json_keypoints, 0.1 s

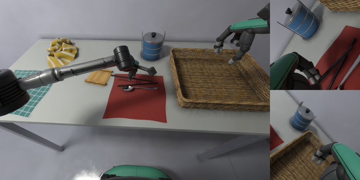R 488 -286 242, 0 0 -100, 96 26 0, 51, tips 15 14 124, 24 80 125, 6 80 126, -10 40 66, -22 39 60. L 543 50 57, 5 17 -98, -96 28 0, 2, tips 15 -37 125, 23 -55 125, 6 -54 126, -10 -42 57, -22 -41 52. Base. Head 3 46. Camera 124 4 490, 62 4 -79, 5 -100 -1
{"right": {"points": [488.5, -286.3, 361.5, 454.0, -295.3, 241.6, 522.6, -276.6, 241.5], "thumb": [15.2, 13.7, 124.4], "index": [23.5, 79.8, 125.4], "middle": [6.3, 79.8, 125.5], "ring": [-9.6, 40.1, 65.6], "little": [-21.7, 38.8, 59.7]}, "left": {"points": [537.4, 29.1, 175.1, 532.8, 52.8, 57.0, 554.2, 46.7, 57.1], "thumb": [14.9, -37.0, 124.6], "index": [23.4, -54.8, 125.4], "middle": [6.3, -53.6, 126.3], "ring": [-10.0, -41.8, 57.2], "little": [-21.8, -41.3, 52.0]}, "base": [0.0, 0.0, 0.000], "head": [0.053, 0.802]}

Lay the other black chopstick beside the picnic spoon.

{"right": {"points": [488.4, -286.1, 361.6, 453.9, -295.2, 241.6, 522.6, -276.4, 241.6], "thumb": [15.3, 13.3, 124.4], "ring": [-9.7, 40.4, 65.0], "little": [-21.6, 39.3, 59.6]}, "left": {"points": [535.4, 13.1, 170.6, 529.3, 36.1, 52.5, 549.0, 32.7, 52.5], "thumb": [14.9, -45.0, 122.3], "index": [22.7, -51.2, 124.2], "middle": [5.7, -49.3, 124.7], "ring": [-10.1, -41.9, 57.1], "little": [-21.4, -40.8, 52.3]}}
